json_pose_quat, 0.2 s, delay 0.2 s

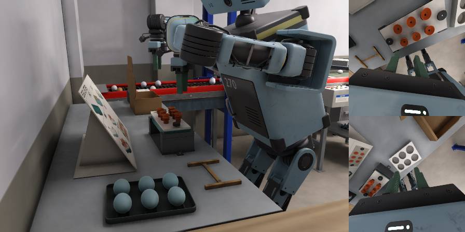R 343 -359 272, 0 0 -100, -54 -84 0, 39. L 329 -8 220, 0 -1 -100, -61 -79 0, 38. Base. Camera 643 988 404, -26 -93 -27, -96 28 -2
{"right": {"position": [0.343, -0.359, 0.272], "rotation": [0.000, -0.960, 0.282, -0.002], "gripper": 0.039}, "left": {"position": [0.329, -0.008, 0.220], "rotation": [0.004, 0.946, -0.325, 0.004], "gripper": 0.038}, "base": [0.000, 0.000, 0.000]}

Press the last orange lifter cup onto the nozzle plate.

{"left": {"position": [0.318, 0.017, 0.249], "rotation": [0.002, 0.946, -0.325, 0.001]}}
